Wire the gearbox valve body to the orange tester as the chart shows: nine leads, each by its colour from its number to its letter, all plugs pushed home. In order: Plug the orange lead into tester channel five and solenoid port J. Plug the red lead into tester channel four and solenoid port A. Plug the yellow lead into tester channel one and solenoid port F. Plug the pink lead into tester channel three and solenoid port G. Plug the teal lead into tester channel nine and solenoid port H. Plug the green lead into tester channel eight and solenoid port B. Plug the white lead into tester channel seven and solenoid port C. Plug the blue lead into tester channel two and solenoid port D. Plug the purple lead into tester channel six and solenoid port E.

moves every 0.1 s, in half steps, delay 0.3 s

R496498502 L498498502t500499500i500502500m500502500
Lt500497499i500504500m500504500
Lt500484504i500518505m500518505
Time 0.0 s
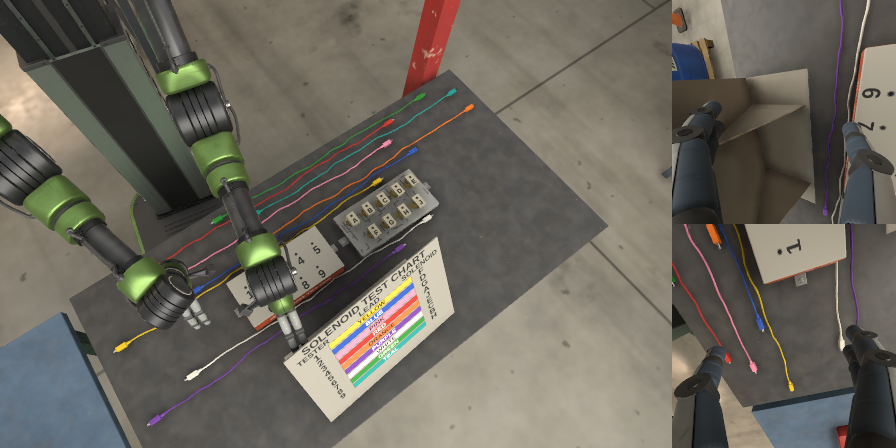C567 R425750305500600500542500409126t500425646i512574647m488574647e368670343 L483750288520588457463548580126t500575645i512426647m488426647e442675375

Lt500474506i500518504m500518504
Lt500474505i500518504m500518504
Lt500473502i500518502m500518502
Lt500477499i500518501m500518501
Lt500481498i500518500m500518500
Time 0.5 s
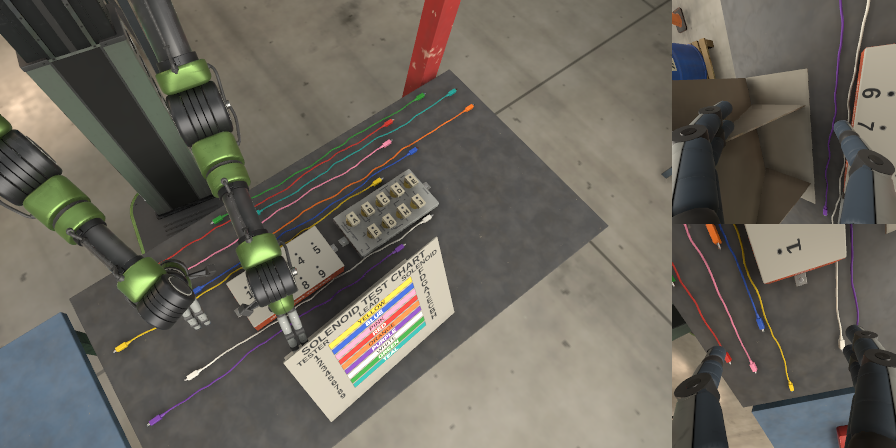C567 R424751305500600500542500409126t500425646i512574647m488574647e368670342 L483750287520588457463548580104t500561649i512440650m488440650e442675375

Lt500485496i500518499m500518499
Lt500489496i500518498m500516498
Lt500492497i500518497m500512498
Lt500496498i500517496m500509497
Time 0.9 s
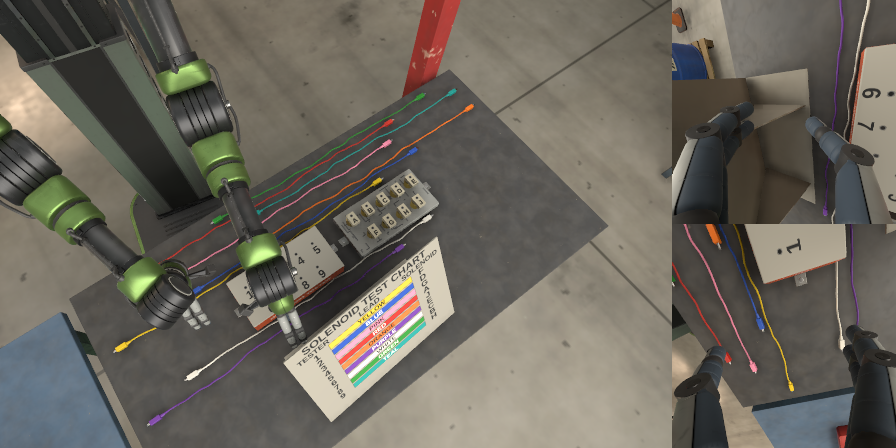C567 R424751305500600500542500409126t500425646i512574647m488574647e368670342 L483750287520588457463548580053t500531650i512461652m488461652e442675375

Li500517495m500506497
Li500517494m500505497
Li500516493
Li500515492
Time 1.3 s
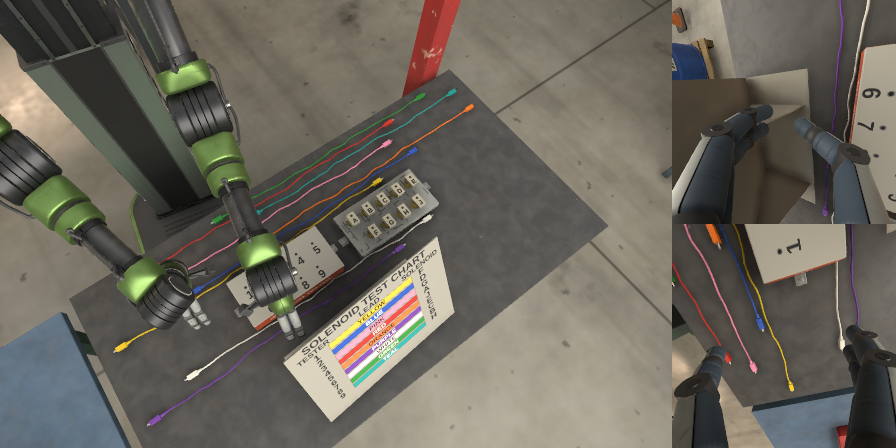C567 R424751305500600500542500409126t500425646i512574647m488574647e368670342 L483750287520588457463548580023t500520646i512482649m488477649e442675375

Li500515491
L494494504i500514490
Li500512491
Li500508492
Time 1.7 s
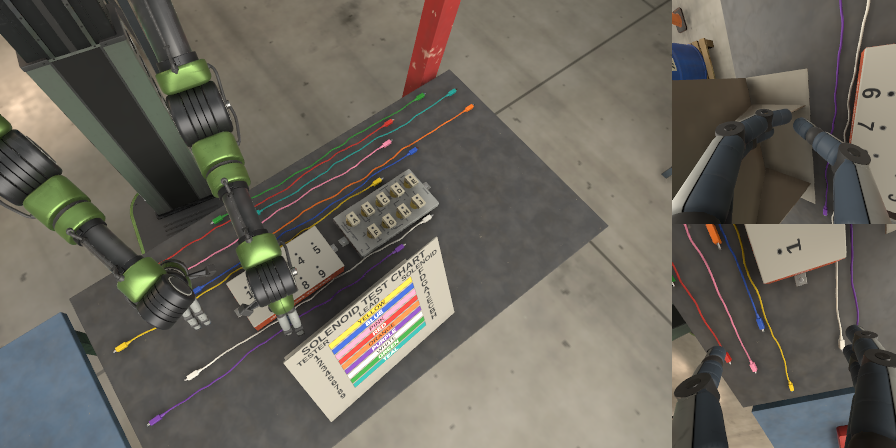C567 R424751305500600500542500409126t500425646i512574647m488574647e368670342 L483750288520588457463548580010t500519646i512502641m488482647e442675375

L496496504i500506493
Li500505493
Li500505493
Li500505493
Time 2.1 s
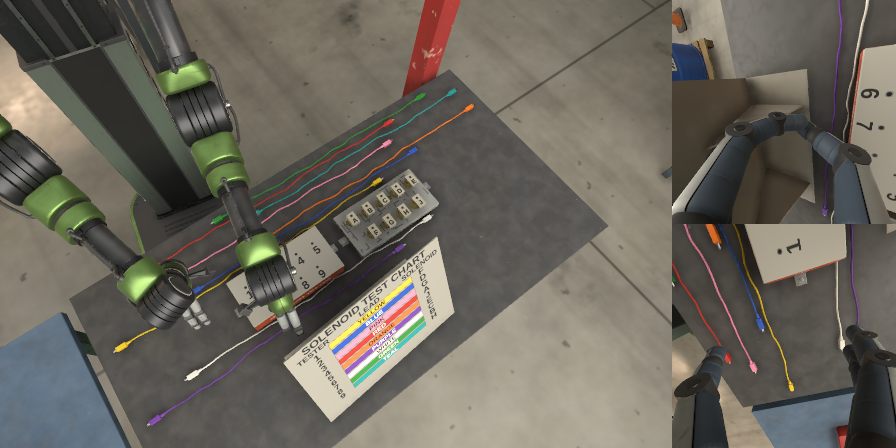C567 R424751305500600500542500409126t500425646i512574647m488574647e368670342 L482750288520588457463548580005t500520646i512514632m488482646e441675375

Rt500502499i500499499m500499499 Li500504493
Rt500507501i500492502m500492502 Li500504493
Rt500526506i500482505m500482505 Li500504493
Rt500526505i500482504m500482504 Li500503493
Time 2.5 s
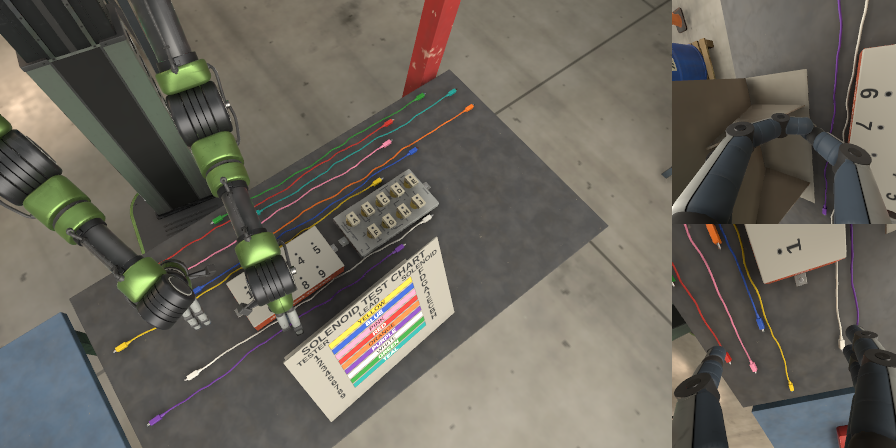C567 R424751305500600500542500409126t500425646i512574647m488574647e368670342 L482750288520588457463548580003t500520646i512518626m488482646e441675375

Rt500526503i500482503m500482503 Li500503493
Rt500525500i500481502m500481502 Li500503493
Rt500522498i500482501m500482501 Li500503493
Rt500518497i500482500m500482500 Li500503493
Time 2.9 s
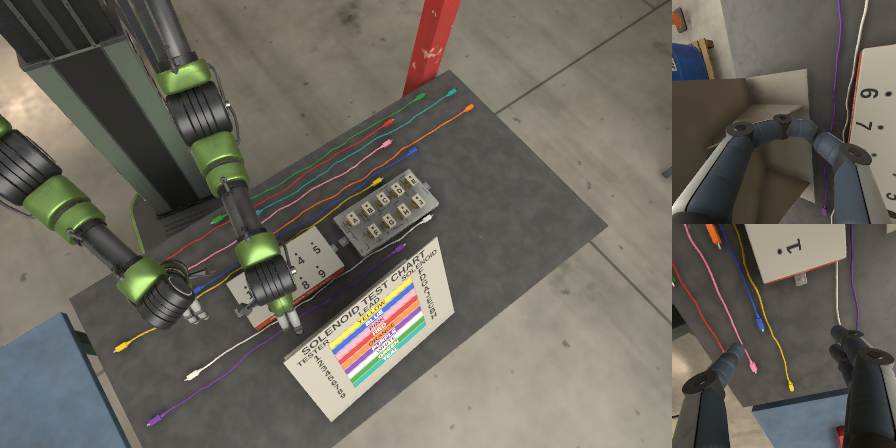C567 R424751305500600500542500409090t500449651i512557651m488557651e368670342 L482750288520588457463548580002t500520646i512519621m488482646e441675375

Rt500513496i500482499m500482499 Li500503493
Ri500482498m500486498 Li500502493
Rt500504498i500482497m500490498 Li500501494
Rt500502499i500483496m500493498 Li500501494
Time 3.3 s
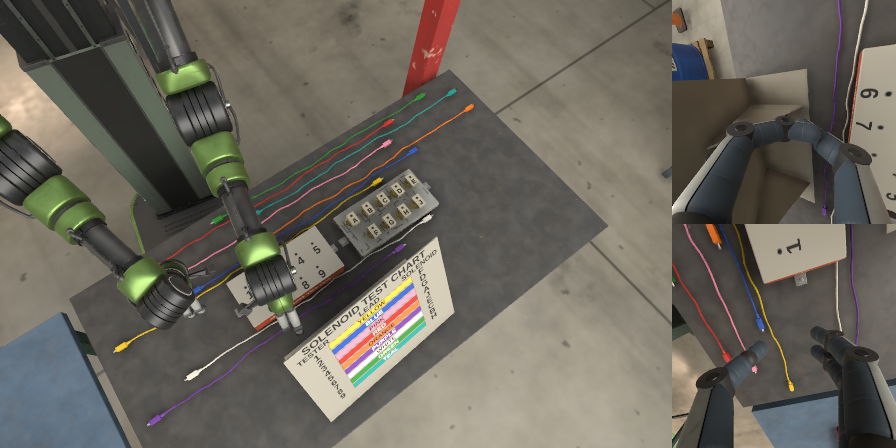C567 R424751305500600500542500409043t500475648i512535652m488535652e368670342 L482750288520588457463548580001t500520646i512521614m488482646e441675375

Ri500483495m500494497 Li500500494
Ri500483493m500495497 Li500500494
Ri500484493 Li500500494
Ri500485492 Li500499495
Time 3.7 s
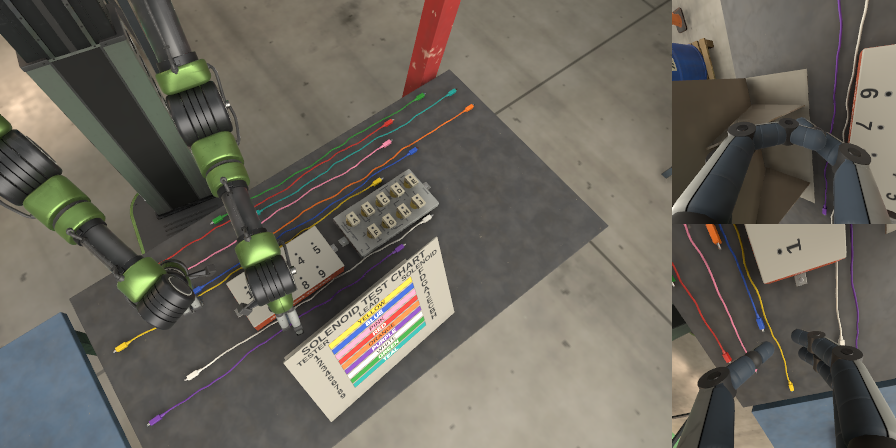C567 R424751305500600500542500409020t500481646i512514648m488522649e368670342 L482750288520588457463548580000t500519646i512523607m488482646e441675375

Ri500485491 Li500499495
R500496502498504500500i500486491 L502496502500498502500
R502498500496508500500i500490492 L506494502498494504500i500500499
R506498496492516502500i500493493 L512488506498488508500
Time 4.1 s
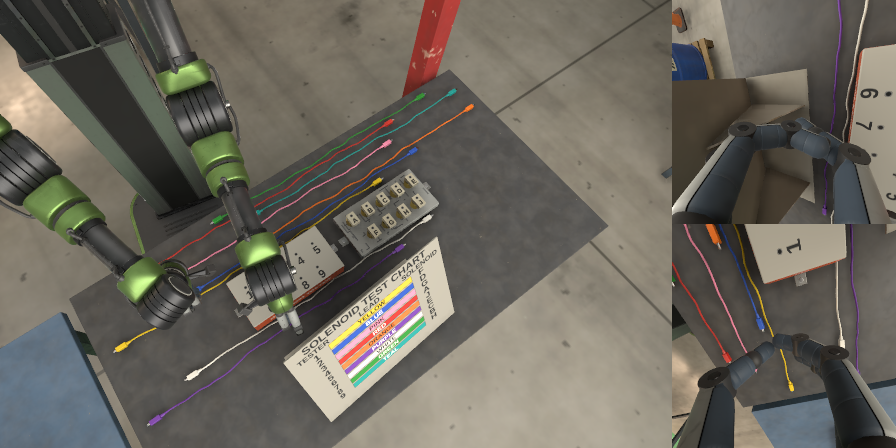C567 R424751305500600500542500409008t500481646i512495640m488518647e368670342 L482750288520588457463548580000t500519646i512522599m488482646e441675375

R508498492488524502500i500495494 L516482510498482512500
R510494488484532504500i500495494 L520474518496476516500
R510492486480538502500i500495494 L522470522496470518500
R508486484478540502500i500496494 L522468528494468516500
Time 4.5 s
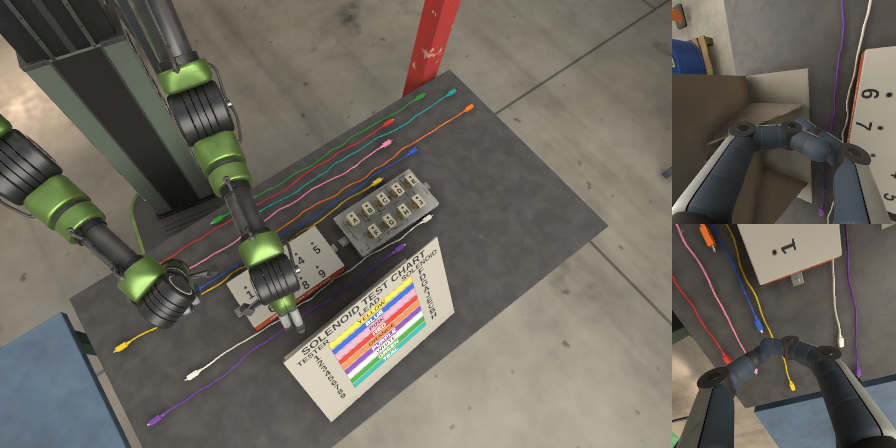C567 R425751304499600497538498407005t500480646i512486633m488518647e368670343 L484749288519588457459547578000t500519646i512522598m488482646e442675375

R504480486476542500500i500496494 L520464530494468514500
R496472490474542498500i500496494 L518460532492468510500
R490464492472542496500i500496494 L518456530490468504500
R482454494472542494500i500496494 L518452530490470500500
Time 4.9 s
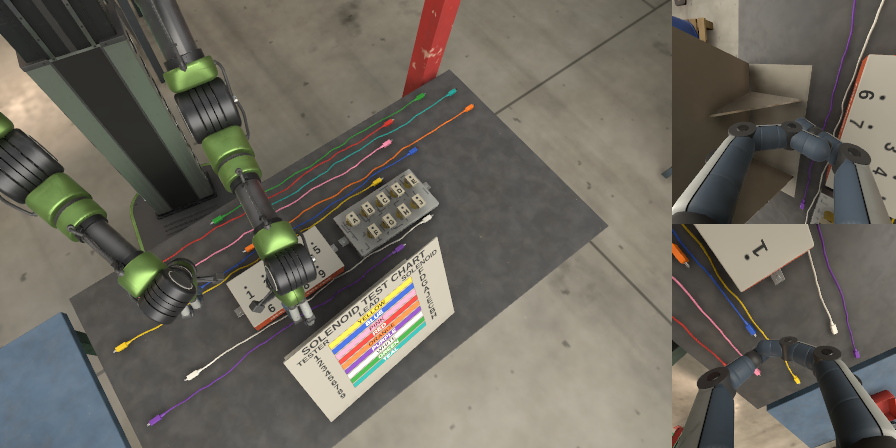C567 R427749301496599487519488402004t500480646i512484629m488518647e367672344 L487745291518589458443545569000t500519646i512522598m488482646e445676378

R474446496472540492500i500496494 L520448528488470494500
R470438498470540490500i500496494 L524444528488470492500
R466432498470538490500i500497494 L528442530486468490500
R464428496470538492500i500497494 L534438534486466488500
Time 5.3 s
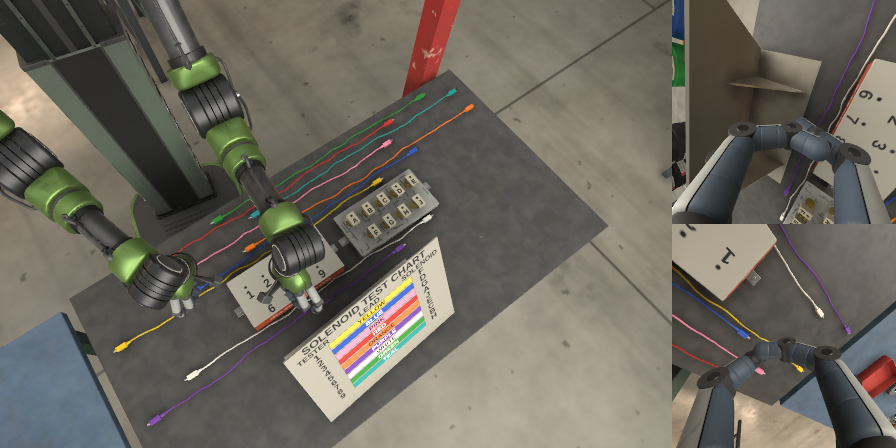C567 R426744299494596474495474404003t500480646i512482625m488518647e362679350 L491738296523587457431546556000t500519646i512522598m488482646e445680384

R462424494470538492500i500497494 L536436536484464484500
R462420492470538492500i500497493 L540434540484462484500
R462416490470540494500i500497493 L542432542482460482500
R462416488470540494500i500497493 L546428546482458482500
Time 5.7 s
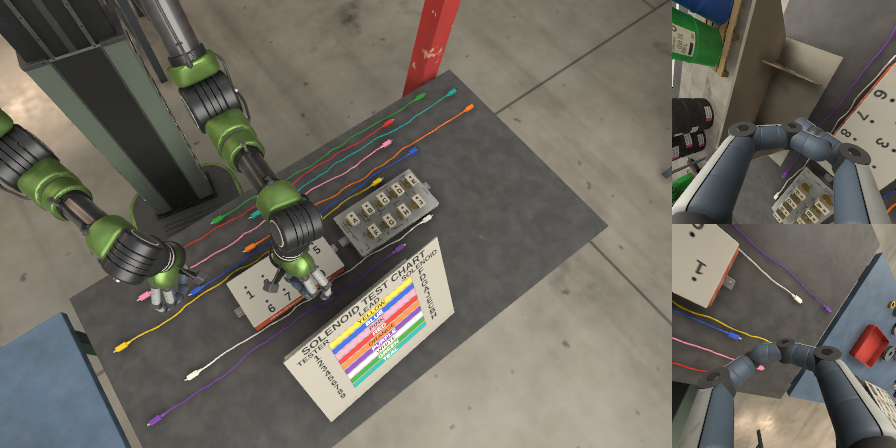C567 R421733298492592461474460412003t500480646i512481622m488518647e354686357 L496729301536582456425553539000t500519646i512522598m488482646e443685390

R464418486470540494500i500497493 L546428548482458480500
R466420484470540494500i500498493 L546428548482458480500
R468422484470538494500i500498493 L546430548482458482500
R468424484470538496500i500499494 L548428550480458482500
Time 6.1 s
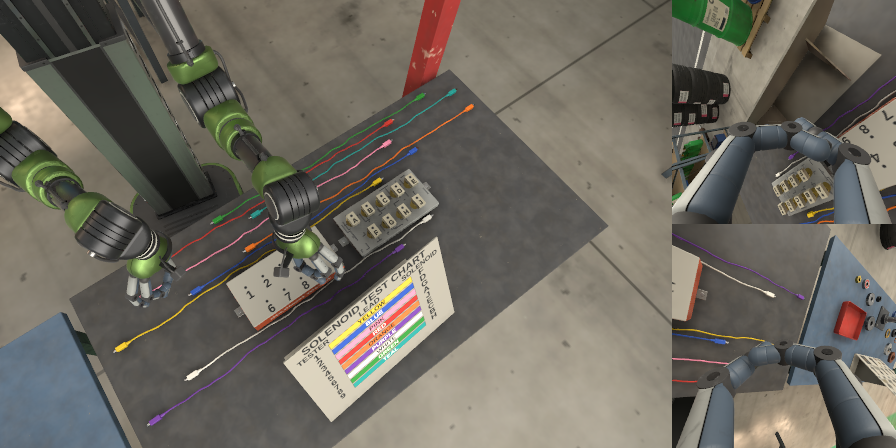C567 R415720296485585449455448427002t500480646i512480616m488518647e350690361 L504718307552574458424563517000t500519646i512522598m488482646e440689396

R470426482472538496500i500499494 L548430550480458482500
R472430484474536496500i500500494 L544434546482460482500
R476438486476532494500i500500494 L538442540484466484500
R482454490482524496500i500500495 L528456530488474488500
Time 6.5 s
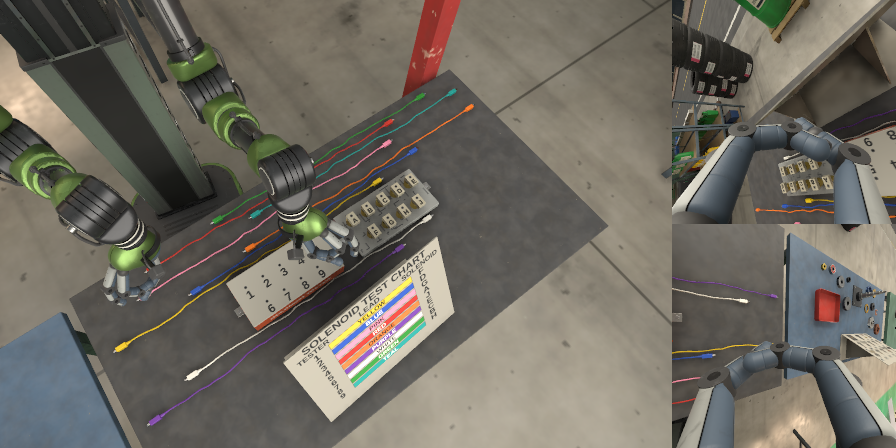C567 R411708293476576440440440448000t500481646i512478608m488518647e349691363 L512707315568564465430571494000t500519646i512522598m488482646e439691400

R486468492486518498500i500501495 L518468522492482490500
R490482496i500501496 L508480512
hold
hold
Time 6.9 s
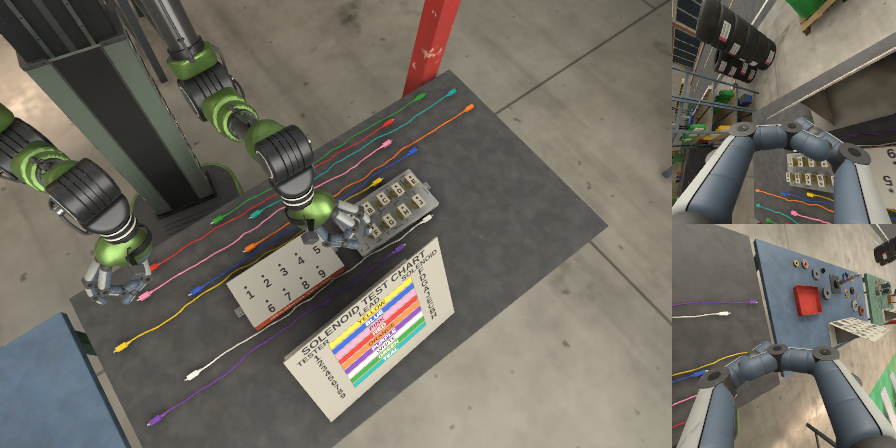C567 R407698291468570436431436466000t500481646i512478601m488518647e350690363 L518698321578556473438575475000t500519646i512522598m488482646e438692402

L498498502500498500500
hold
hold
hold
hold
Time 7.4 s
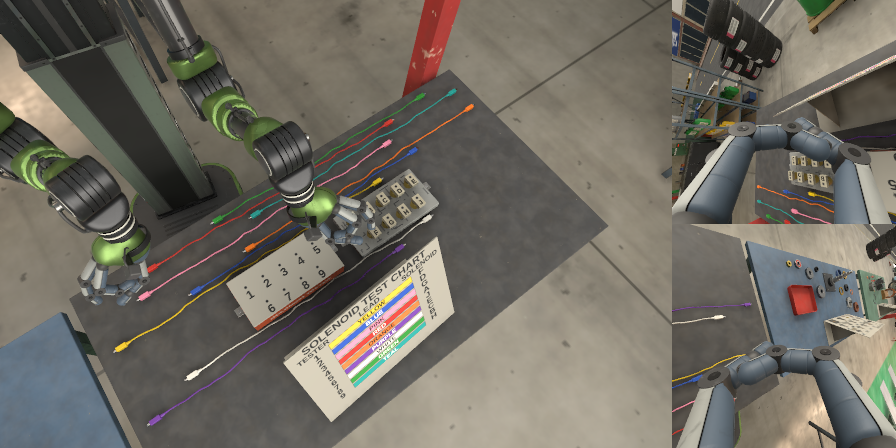C567 R406697290465568435430435470001t500481646i512479598m488518647e351690363 L519697322580554475441576473000t500519646i512522598m488482646e438692402

hold
R494498502
hold
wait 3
B498505502
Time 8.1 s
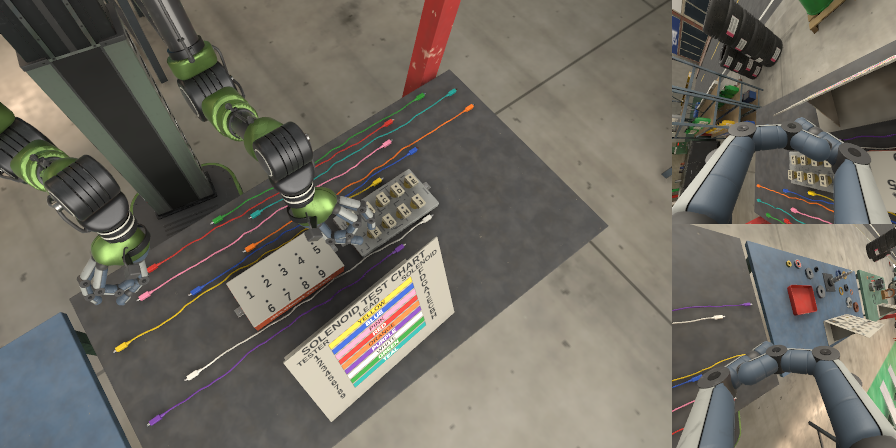C567 R406697290465568435430435470001t500481646i512479598m488518647e350690363 L520697322580554476441576472000t500519646i512522598m488482646e438692402

B494514505
B489524508
B485533511
B481542515
B478550518
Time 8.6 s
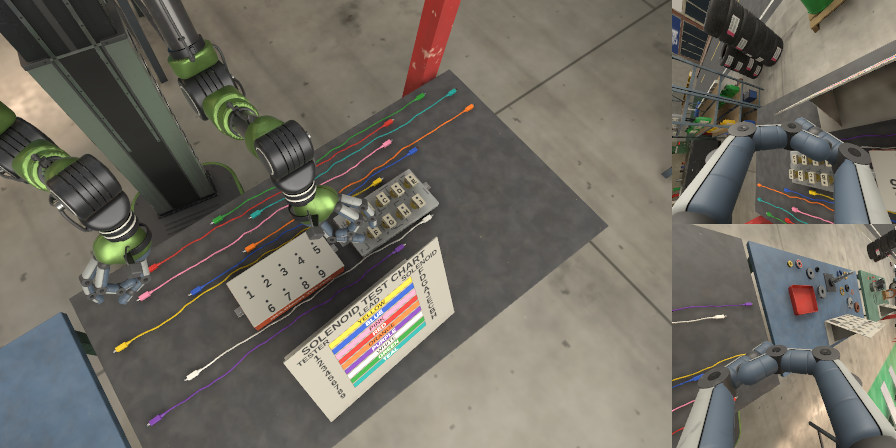C567 R408697291466568435430436469001t500481646i512479598m488518647e352690365 L521697324581554476441576472000t500519646i512522598m488482646e440692405

B475555519
B474558520
R498498500 B473560522
B472561522
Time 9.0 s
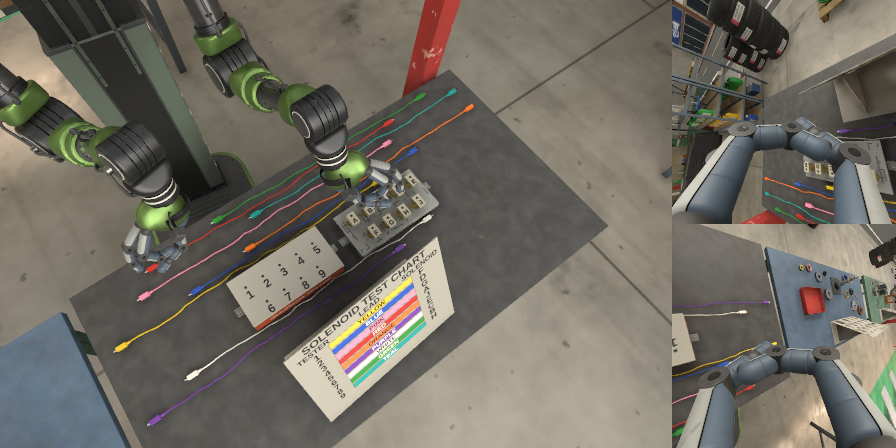C567 R425697308469568434431436466001t500481646i512479598m488518647e367690379 L537697345582554480442576470000t500519646i512522598m488482646e453692422

B473559521
B474556520
B477552519
B479546516
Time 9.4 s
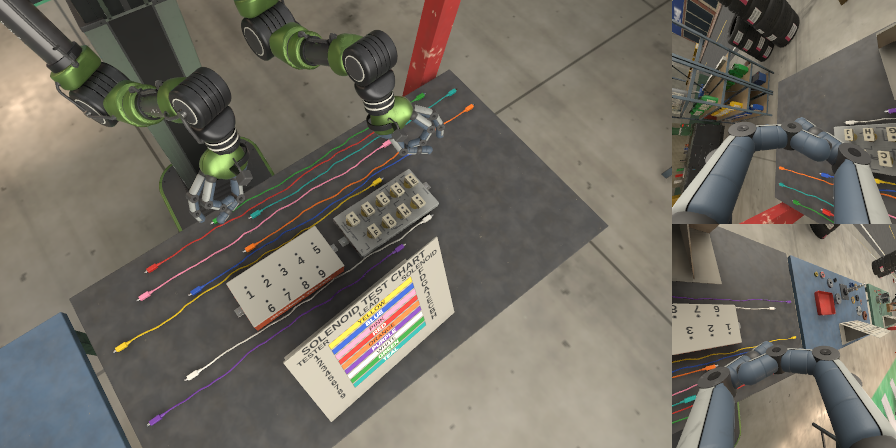C567 R451697334473568432433435462001t500481646i512479598m488518647e387690400 L560697378583554485444576466000t500519646i512522598m488482646e470692449

B483538513
B487529510
B492519507
B496509504
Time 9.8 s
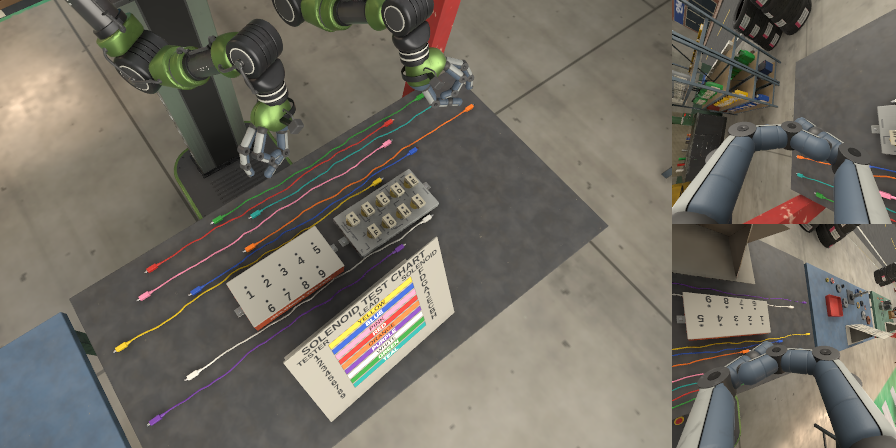C567 R471696358476568430436435459001t500481646i512479598m488518647e404690420 L578697408583554489446575463000t500519646i512522598m488482646e485692473

hold
hold
hold
hold
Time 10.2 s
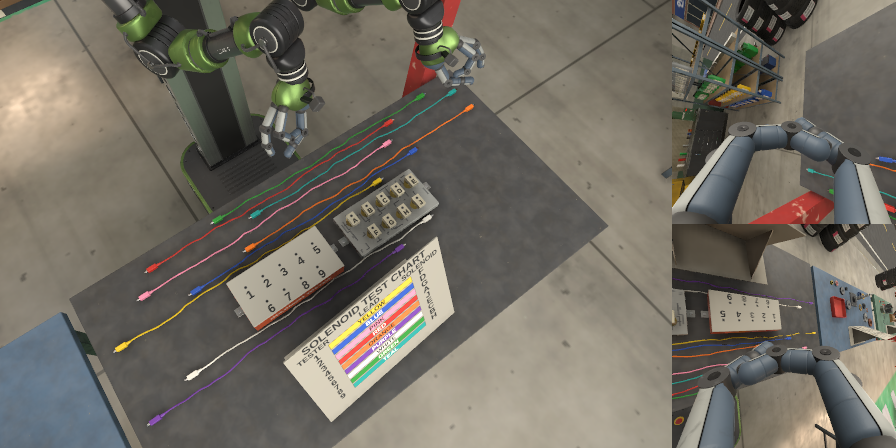C567 R479697368478568430437435458001t500481646i512479598m488518647e411690429 L585697420583554491447575462000t500519646i512522598m488482646e490692483

hold
hold
hold
hold
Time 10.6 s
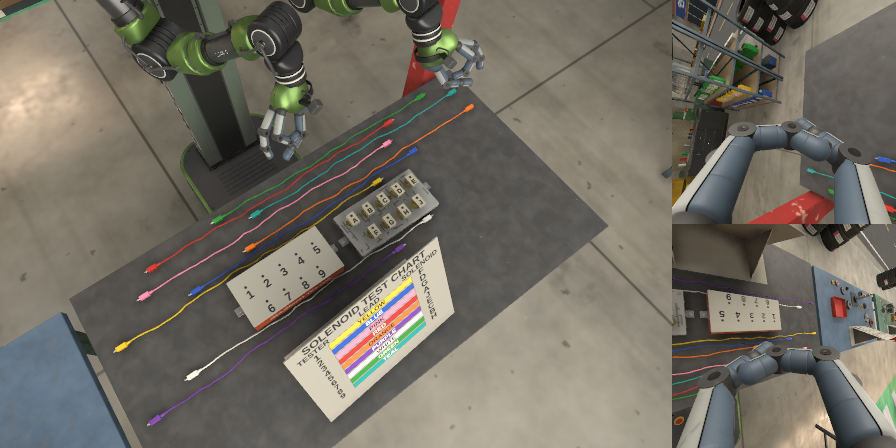C567 R478697367478568430436436457001t500481646i512479598m488518647e411690429 L584697419584554491447576462000t500519646i512522598m488482646e490692483

hold
hold
hold
hold
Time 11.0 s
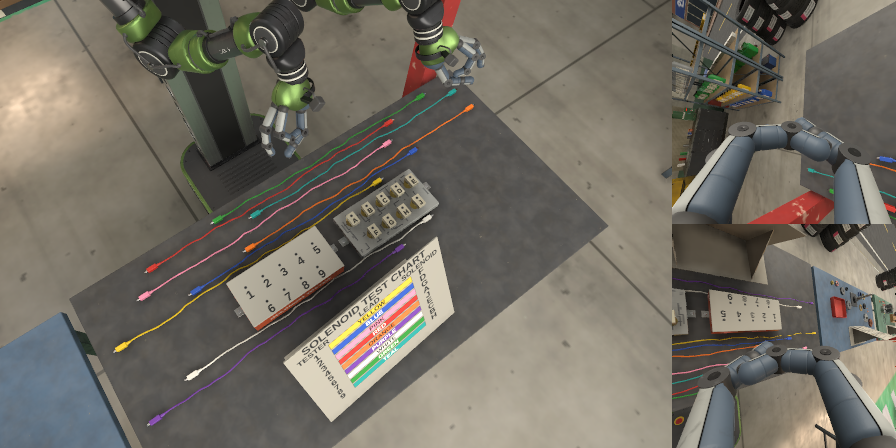C567 R479697368478568430437435458001t500481646i512479598m488518647e411690429 L585697420583554491447576462000t500519646i512522598m488482646e490692483

hold
R496502502 L496502502
R496510500e502510498 L496508500e502510498
R496520500e502520498 L496518500e502520498
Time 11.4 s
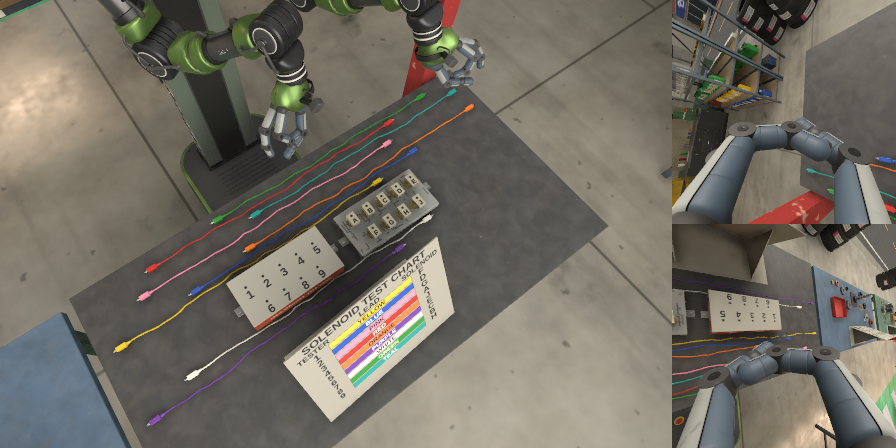C567 R479697367478568430437435457001t500481646i512479598m488518647e411690429 L584697419584554491447576462000t500519646i512522598m488482646e490692483

R496532500e502532498 L496530500e502532496
R498542500e502542498 L498540500e502542498
R498552500e500550498 L498552500e502550498
R498562500e498556500 L498562500e500556500
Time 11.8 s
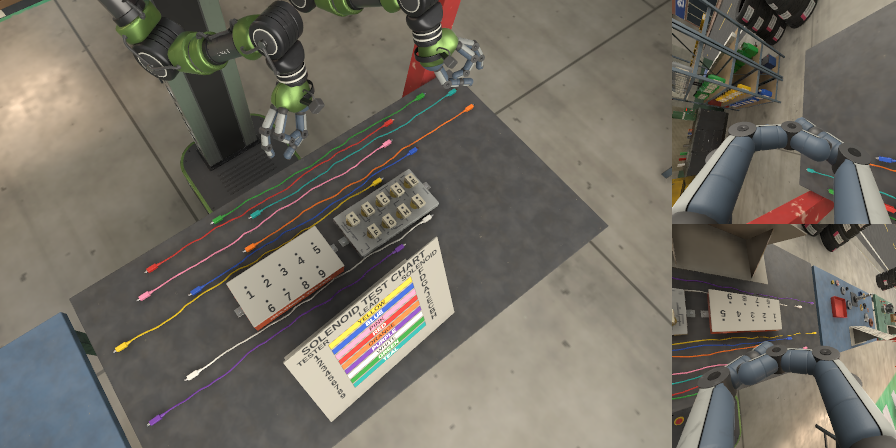C567 R479698367478568430437435458001t500481646i512479598m488518647e411692429 L584698420583554491447576462000t500519646i512522598m488482646e490693483

R496566500e498558500 L496564502e498558500
R496562502e498558500 L496560502e500558500
R496560502e500558500 L496558500e500558500
R496558502e502558498 L498556500e502556498
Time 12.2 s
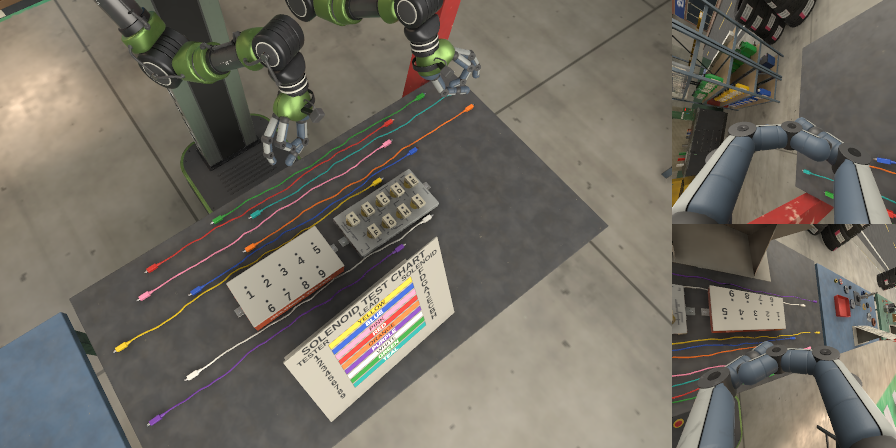C567 R479706367478568430437435457001t500481646i512479598m488518647e411699429 L585706419583554491447576462000t500519646i512522598m488482646e490701483

R498558500e502558498 L498558500e502556498
R498556500e502556498 L498554500e502556498
R498556500e502556498 L498554502e502556498
R496554500e502556498 L496552502e502556498
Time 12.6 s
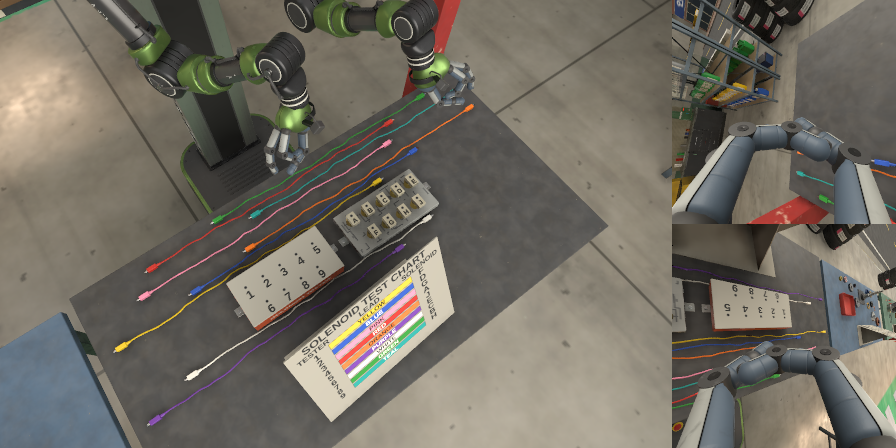C567 R479716367478568430437435458001t500481646i512479598m488518647e410708429 L584716419584554491447576462000t500519646i512522598m488482646e489710484

R496556502e502556498 L496556502e502556498
R496554502e502556498 L496554500e502556498
R496556502e502556498 L496556500e502556498
R498556500e502556498 L498554500e502556498
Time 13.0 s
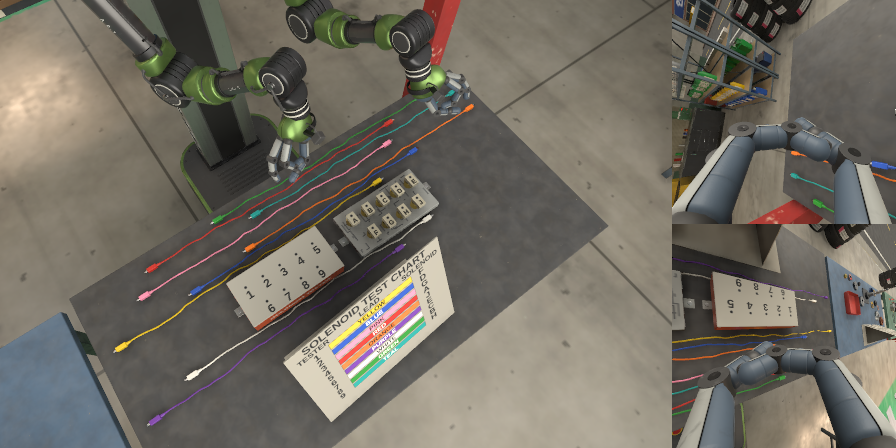C567 R479725367478568430437435458001t500481646i512479598m488518647e410717429 L585725419584554491447576462000t500519646i512522598m488482646e489719484

R498558500e502556498 L498556500e502556498
R498554500e502556498 L498554500e502556498
R496556500e502556498 L498554502e502556498
R496556500e502556498 L496554502e502556498
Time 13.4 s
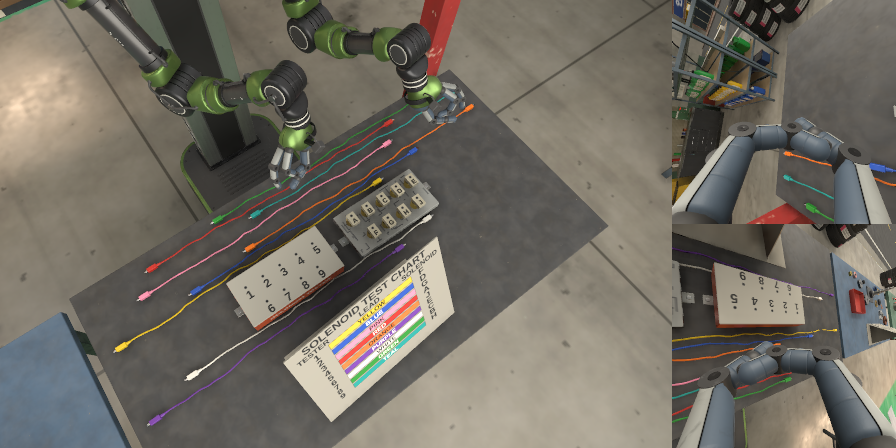C567 R479734367478568430437435457001t500481646i512479598m488518647e410726429 L584734419584554491447576462000t500519646i512522598m488482646e489728484

R496556500e500556498 L496556502e500556498
R498556502e502556498 L496556500e500556498
R498554502e502556498 L498554500e502556498
R498554502e502556498 L498554500e502556498
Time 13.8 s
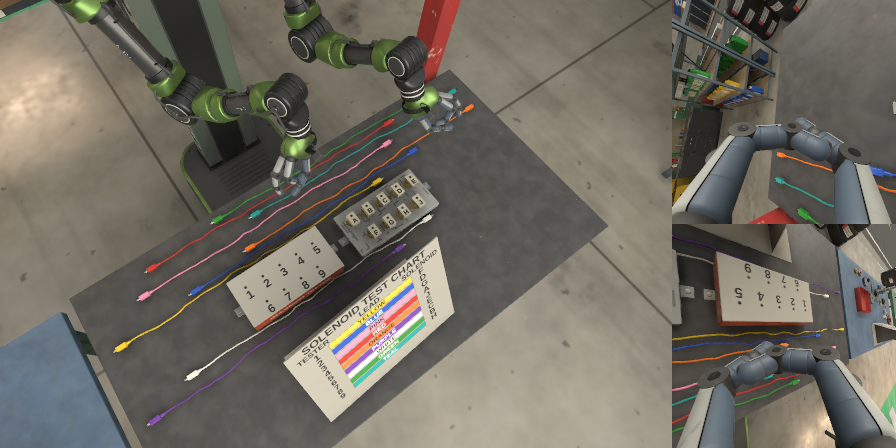C567 R479743367478568430437435458001t500481646i512479598m488518647e410735429 L585743419584554491447576462000t500519646i512522598m488482646e489737484

R498554500e502556498 L498552500e502556498
R498554500e502556498 L498552500e502556498
R496556500e502556498 L496554500e502556498
R496554500e502556498 L496554502e502556498
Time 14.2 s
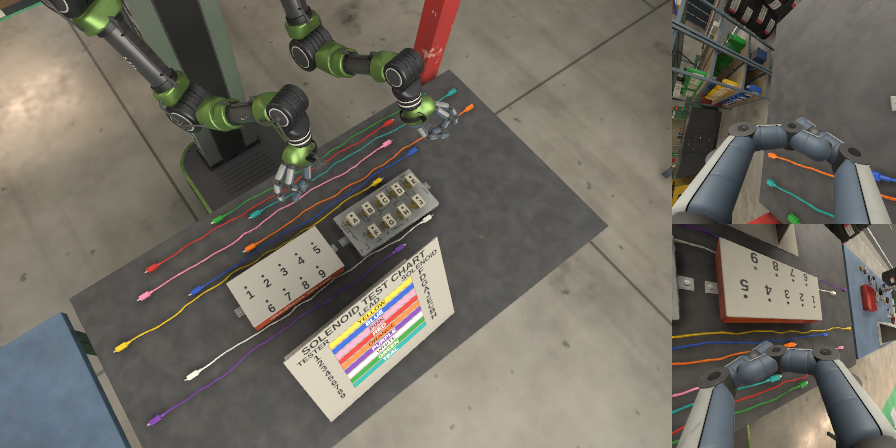C567 R479752367478568430437435457001t500481646i512479598m488518647e410745429 L584753419584554491447576462000t500519646i512522598m488482646e489746484

R496550500e504556498 L496548502e502556498
R498540500e506550496 L498540502e506552496
R498528500e506538496 L498528500e506538494
R498516502 L498516500
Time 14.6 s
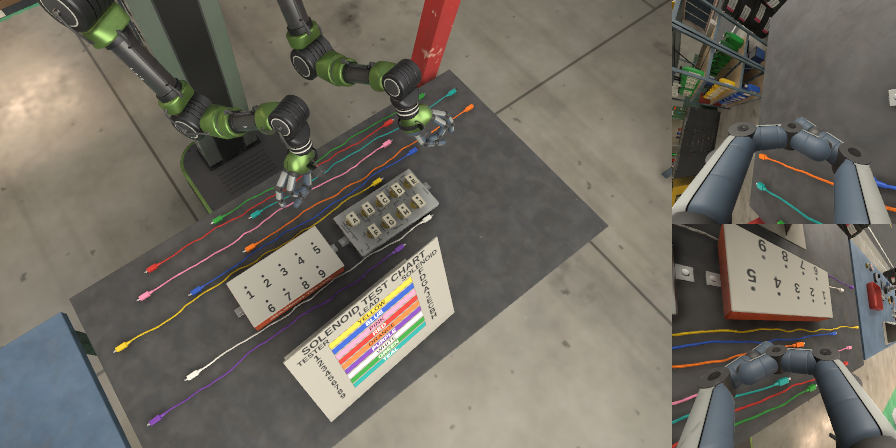C567 R479761367478568430437435458001t500481646i512479598m488518647e410754429 L584761419584554491447576462000t500519646i512522598m488482646e490755484

hold
hold
hold
hold
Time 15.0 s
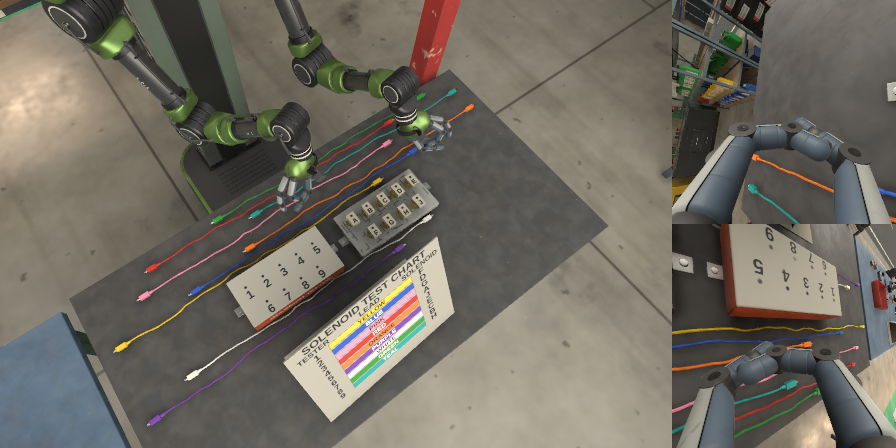C567 R479767367478568430437435457001t500481646i512479598m488518647e411760429 L584767419584554491447576462000t500519646i512522598m488482646e490762483

R494500498498502498500 L500498506498496500500
R490496494496506498500 L504496512496492498500
R482492490492514496500 L512492526492484496500
R476488486488522494500 L518488538488476494500
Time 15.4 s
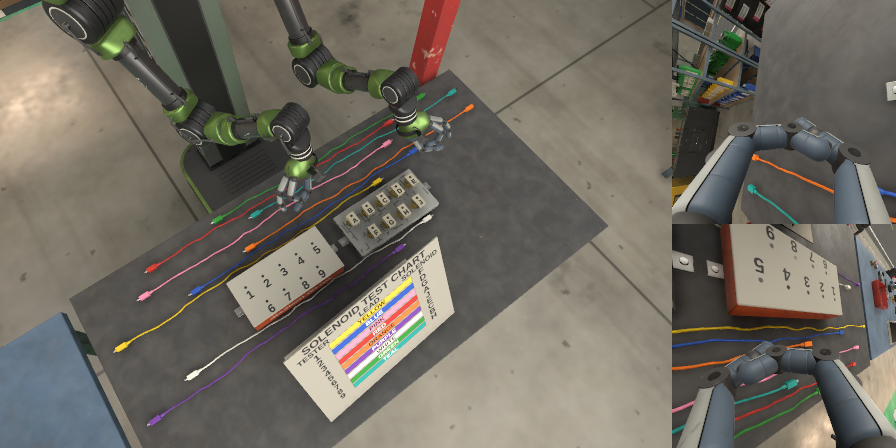C567 R479767367478568430437435458001t500481646i512479598m488518647e411761429 L584767420584554491447576462000t500519646i512522598m488482646e490763483

R468486480484530492500 L526484552484468492500
R462486476482534490500 L530482560480462490500
R458488474480536488500 L532484566478458488500
R456490474478538488500 L534486568478456488500
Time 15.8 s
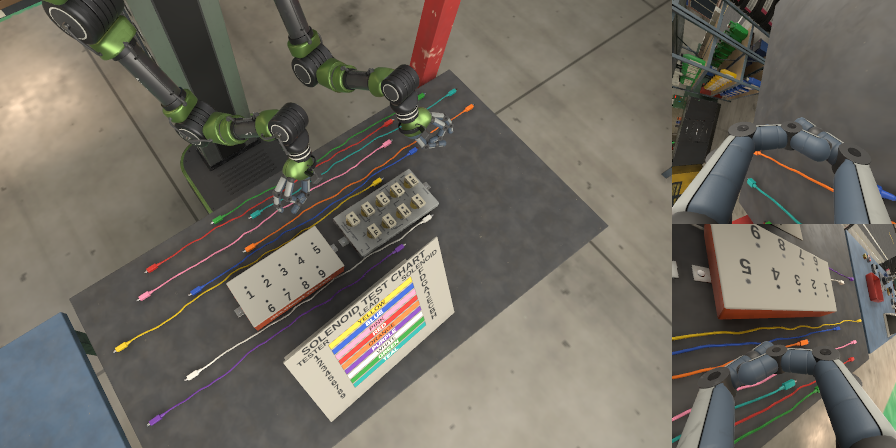C567 R476766366474565429432435465001t500481646i512479598m488518647e410761429 L587766424585552496452575454000t500519646i512522598m488482646e490763484

R456496474478538488500 L534490570478456488500
R458500474478538488500 L534492570478456490500
R458510476478538488500 L534500570476456490500
R460516478478538490500 L534506568476456488500
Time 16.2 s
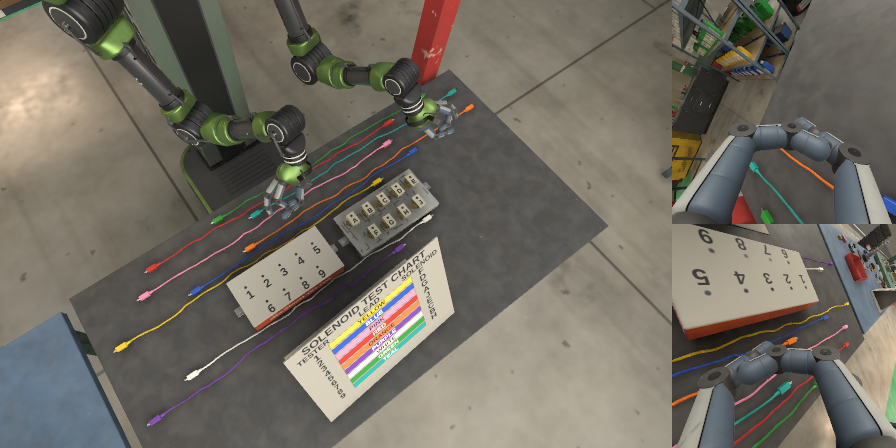C567 R470764361463560429423437487001t500481646i512479598m488518647e408762429 L592764434587548510469571437000t500519646i512522598m488482646e489764487

R464526480478538490500 L534514566476456488500
R466532482478538488500 L532520564478458488500
R468538488478538488500 L530530560478458490500
R470544494478538488500 L528540556476458490500
